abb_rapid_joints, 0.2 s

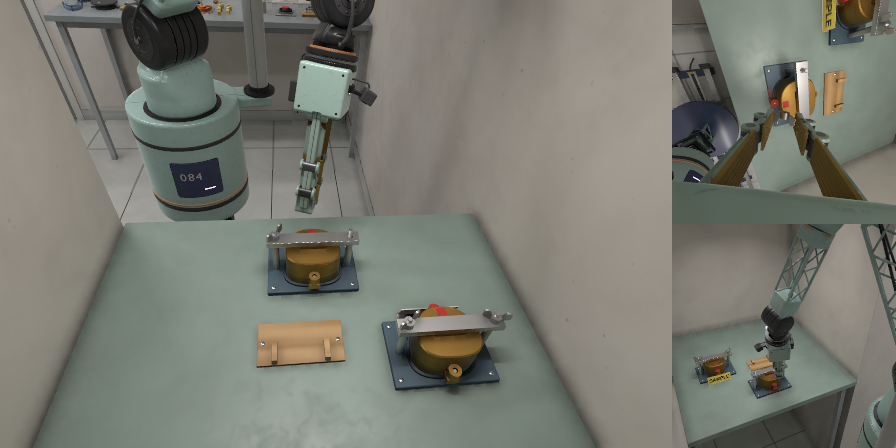R joints -37 22 139 -53 25 26, 500 218 146, 26 -22 -94, 83 -44 33, 41. Torso joints 126. Base. Camera 1052 67 625, -67 26 -69, 31 95 6
MoveAbsJ [-37.4,21.5,138.7,-53.1,24.6,25.6], vmax, fine, tool0;
g_MoveTo 40.8;
Set_torso [126.0];
Set_base [0.0,0.0,0.0];

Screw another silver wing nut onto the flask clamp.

MoveAbsJ [-43.0,24.1,139.5,-69.6,32.0,36.1], vmax, fine, tool0;
g_MoveTo 29.5;
Set_base [0.0,-0.1,0.0];
